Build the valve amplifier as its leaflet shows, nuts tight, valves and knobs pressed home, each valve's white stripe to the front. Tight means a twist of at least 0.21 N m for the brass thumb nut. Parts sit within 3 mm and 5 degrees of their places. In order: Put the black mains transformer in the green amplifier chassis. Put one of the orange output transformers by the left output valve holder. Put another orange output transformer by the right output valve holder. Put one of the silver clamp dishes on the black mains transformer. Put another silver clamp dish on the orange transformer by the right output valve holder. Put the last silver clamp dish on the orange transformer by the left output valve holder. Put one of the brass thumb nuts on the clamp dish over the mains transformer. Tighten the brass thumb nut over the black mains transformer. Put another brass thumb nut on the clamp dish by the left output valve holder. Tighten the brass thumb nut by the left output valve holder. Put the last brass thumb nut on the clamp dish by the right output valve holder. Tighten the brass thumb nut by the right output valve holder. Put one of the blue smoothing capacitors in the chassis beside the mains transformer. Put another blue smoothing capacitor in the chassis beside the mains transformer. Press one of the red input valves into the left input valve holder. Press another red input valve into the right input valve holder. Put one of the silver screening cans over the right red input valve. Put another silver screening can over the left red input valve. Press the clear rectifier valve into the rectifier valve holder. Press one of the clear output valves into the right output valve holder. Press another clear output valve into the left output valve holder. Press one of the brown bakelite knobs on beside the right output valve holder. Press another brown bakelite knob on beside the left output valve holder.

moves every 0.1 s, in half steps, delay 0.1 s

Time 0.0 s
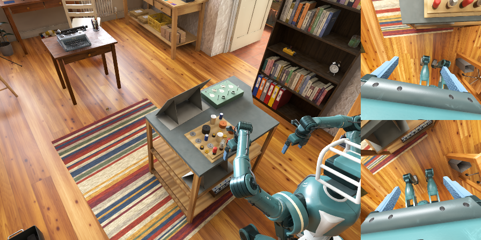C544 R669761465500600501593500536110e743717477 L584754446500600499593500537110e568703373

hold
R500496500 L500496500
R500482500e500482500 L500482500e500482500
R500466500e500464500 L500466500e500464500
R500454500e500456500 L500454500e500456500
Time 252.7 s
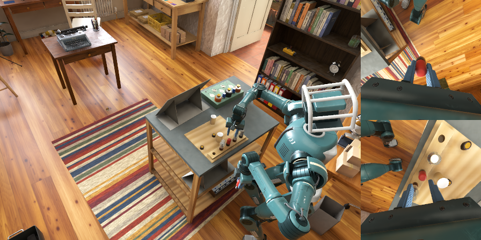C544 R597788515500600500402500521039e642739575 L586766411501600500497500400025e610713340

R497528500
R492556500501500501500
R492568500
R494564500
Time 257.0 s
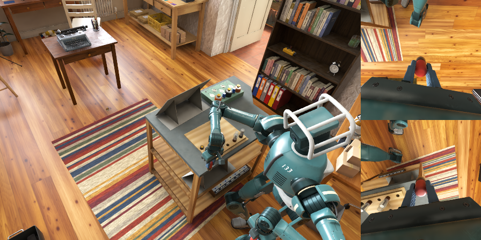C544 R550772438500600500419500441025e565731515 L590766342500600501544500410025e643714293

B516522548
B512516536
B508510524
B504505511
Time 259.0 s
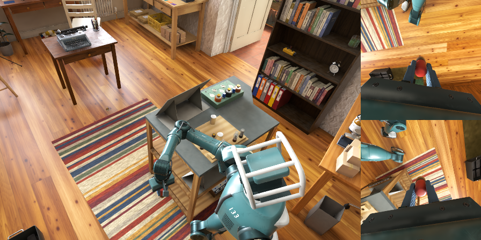C544 R485772400500600500410500456025e511731470 L508766299501600500528500404025e558713240

B537516476
B529513481
B520510487
B511505493
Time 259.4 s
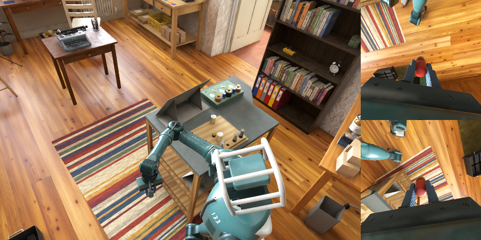C544 R471772400500600500407500462025e501731468 L488766298501600500521500402025e528713234

hold
hold
hold
hold
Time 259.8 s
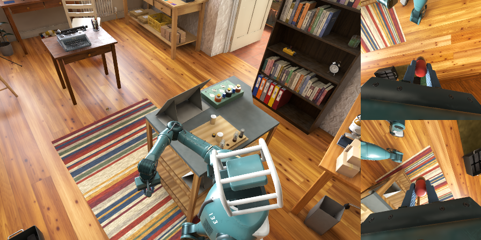C544 R471772401500600500407500462025e500731468 L487766298500600500521500402025e527713234

hold
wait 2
B501500499
B505500497
B509501494
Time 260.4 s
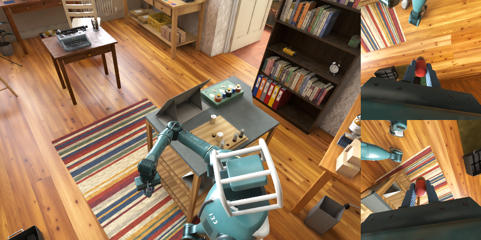C544 R471772401500600500407500463025e500731468 L487766298500600500521500402025e526713235

B513501491
B517502488
B520502486
B524502483
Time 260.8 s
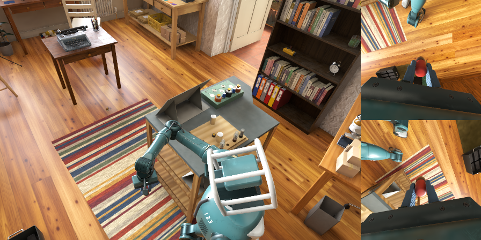C544 R467772403500600500406500465025e498731470 L480766300500600500518500402025e518713235

B528502481
B531502478
B534502476
B538503473
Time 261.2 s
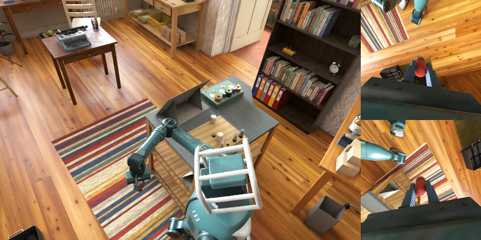C544 R456772410500600500404500471025e491731475 L462766306501600500512500401025e493713240

B541503471
B544503469
B548503467
B551503465
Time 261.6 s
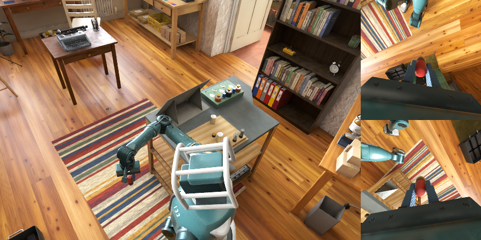C544 R444772418500600500402500479025e485731480 L442766314501600500504500400025e471713245

B553503463
B556503461
B558504459
B561504457
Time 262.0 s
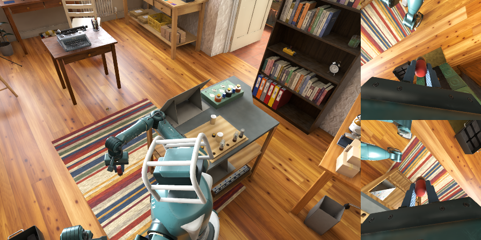C544 R428772433500600500401500490025e475731489 L415766330501600500493500400025e435713258

B563503456
B565503454
B567503453
B569504452
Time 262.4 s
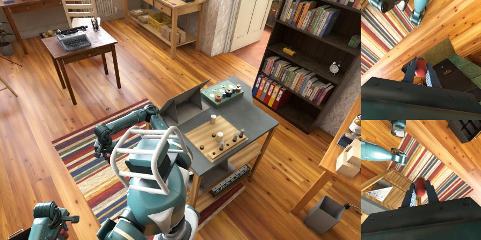C544 R410772455500600500400500505025e464731505 L381766355501600500477500403025e385713284

B570504451
B572504450
B573503449
B574503448
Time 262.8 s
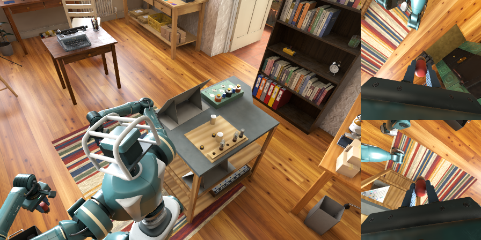C544 R394772479500600500402500520025e455731521 L351766384501600500463500407025e344713314

B574504448
B575504448
B576504447
B576503447
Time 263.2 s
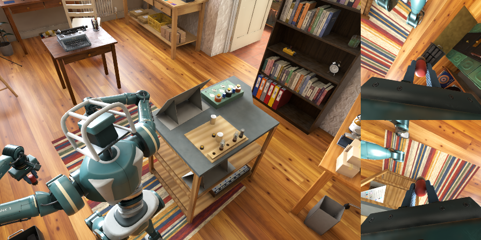C544 R383772506500600500406500535025e449731539 L324766420501600500449500414025e306713352

B576503447
B575503447
B575504447
B575504448
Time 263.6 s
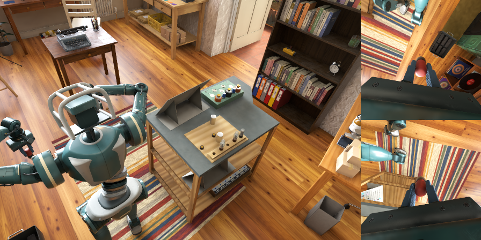C544 R376772533500600500412500548025e447731553 L306766456501600500437500422025e282713385

B574504448
B573503449
B572503450
B570504451
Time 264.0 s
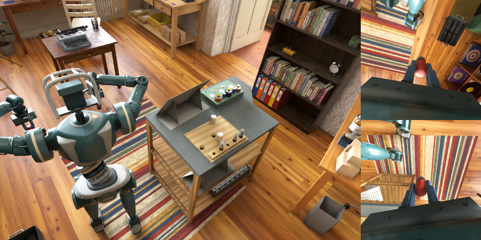C544 R373772566500600500422500563025e447731575 L291766503501600500424500435025e252713443

B568504452
B567503453
B566503454
B564504455
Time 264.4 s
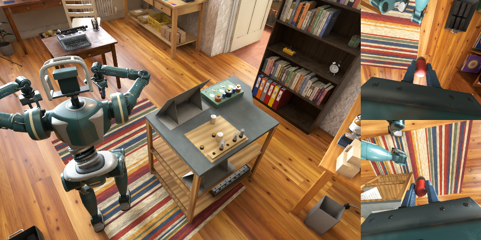C544 R375772594500600500432500574025e449731592 L284766543501600500416500446025e238713489

B561504457
B558503459
B556503461
B553503463
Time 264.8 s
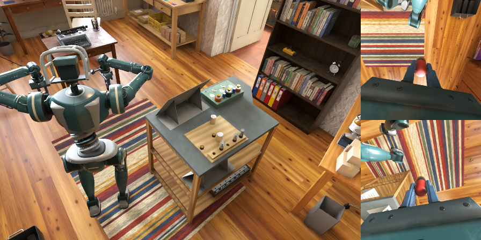C544 R379772615500600500441500581025e452731603 L283766575501600499410500456025e232713520

B551503464
B548503466
B545503469
B541503471
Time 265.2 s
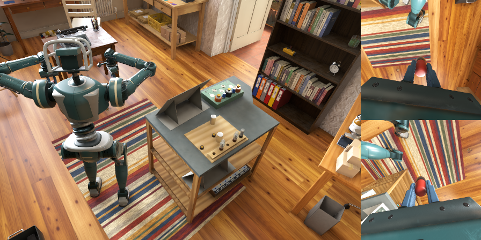C544 R387772637500600500452500587025e458731617 L287766609500600499405500468025e229713565

B538503473
B535503476
B531503478
B528502480
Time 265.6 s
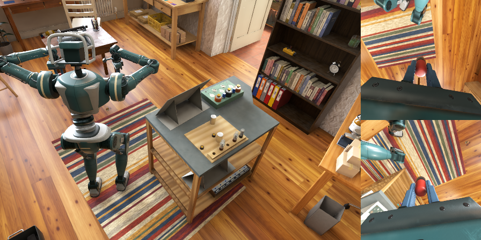C544 R392772649500600500458500591025e461731623 L290766628500600499403500474025e229713585

B524502483
B521502486
B517501488
B513501491
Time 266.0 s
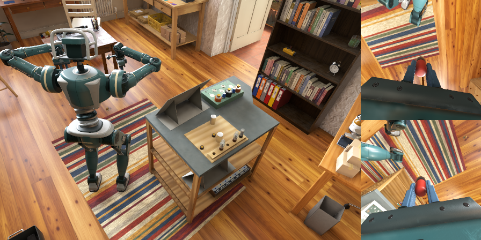C544 R397772658500600500463500593025e464731628 L294766642500600499402500480025e230713602

B509501494
B505501496
hold
hold
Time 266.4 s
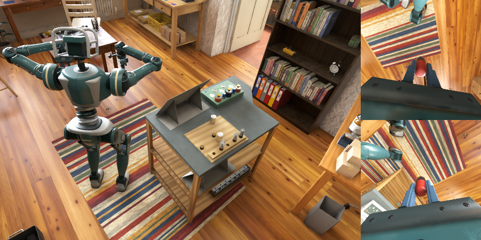C544 R399772661500600500465500594025e466731630 L296766648500600499402500482025e231713609

hold
hold
hold
B501500499
B504502497
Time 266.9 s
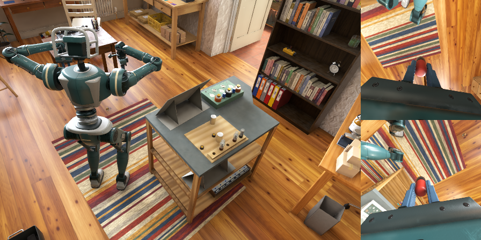C544 R399772661500600500465500594025e466731630 L296766648500600499402500482025e231713609

B507503493
B511505490
B514506486
B517507483
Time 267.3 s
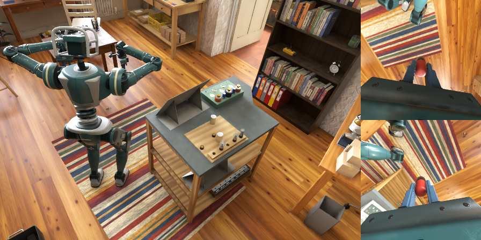C544 R400772663500600500466500594025e466731631 L296766652500600500401500483025e231713614

B521509480
B524510477
B527511474
B530513471
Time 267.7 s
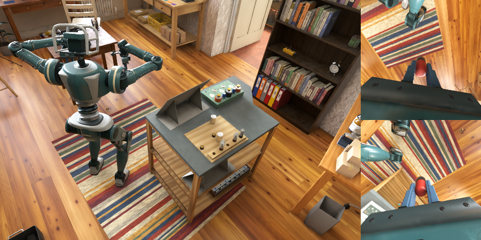C544 R403772671500600500473500596025e467731634 L299766666500600499400500490025e232713637

B534514469
B537515466
B539516463
B542517459
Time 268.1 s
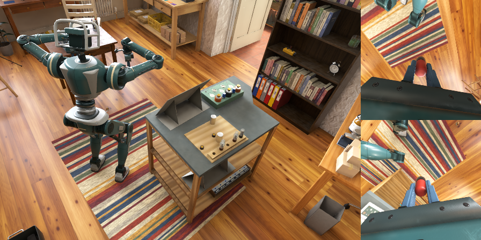C544 R409772681500600500483500598025e469731639 L305766687500600499400500500025e235713666

B545518457
B548519455
B550519453
B553520450
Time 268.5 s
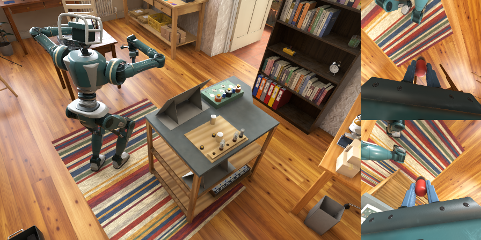C544 R417772692500600500494500600025e471731643 L314766710500600499401500512025e242713693

B555521448
B557522446
B559523444
B561524442
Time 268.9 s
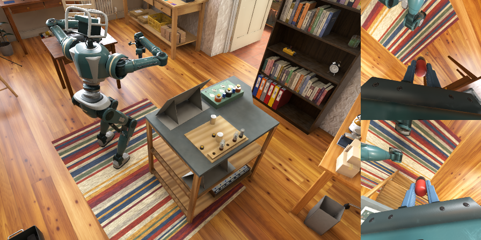C544 R430772706500600500510500600025e476731649 L332766740500600499404500527025e257713734

B563524441
B565524440
B566525438
B567525437
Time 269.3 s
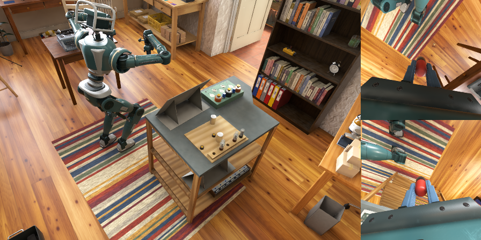C544 R447772719500600500528500596025e482731655 L356766770500600499410500544025e282713778

B568525436
B569526435
B570526434
B570526433
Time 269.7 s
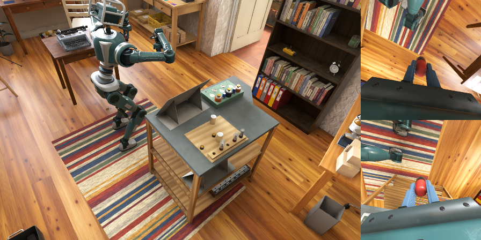C544 R471772731500600500548500588025e492731660 L394766800500600499422500563025e328713829

B571526433
B571527433
B571527433
B571527433
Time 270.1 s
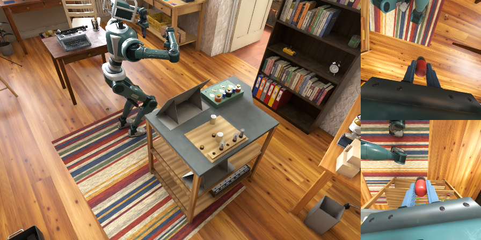C544 R495772736500600500565500576025e502731663 L434766820500600499436500577025e375713861

B571526434
B571526434
B570526434
B569526435
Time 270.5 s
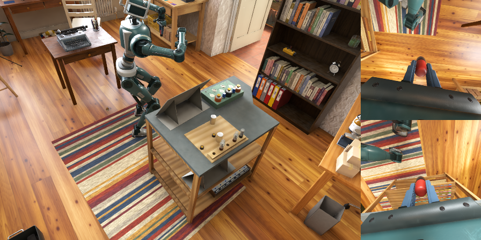C544 R517772737500600500577500563025e509731664 L471766831500600499451500587025e414713879

B568526436
B567525437
B566525438
B564524439
